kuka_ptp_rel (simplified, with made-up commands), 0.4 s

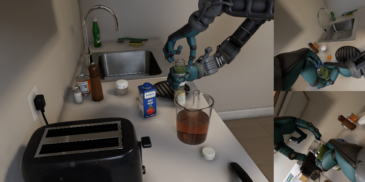R joints 38 -2 -54 77 -32 -23 150, 637 210 173, 33 94 0, 94 -33 0, 0, tips 16 41 122, 21 49 123, 5 46 122, -11 45 120. L joints 107 47 -101 93 98 -54 6, 617 164 234, 0 0 -100, -77 64 0, 57, tips 14 -11 124, 23 -83 126, 7 -83 126, -10 -40 66. Torso joints 476. Camera 841 946 525, -7 -89 -45, -99 10 -5

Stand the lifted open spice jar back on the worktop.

L: PTP_REL {A1 -0.15, A2 -0.05, A3 0.00, A4 0.00, A5 -0.13, A6 0.12, A7 0.07}
L: GRIP(50.2)
L: SET_thumb({thumb_x 0.9, thumb_y -4.9, thumb_z 0.0})
L: SET_index({index_x 0.0, index_y 4.0, index_z -1.0})
L: SET_middle({middle_x -1.0, middle_y 6.1, middle_z -1.0})
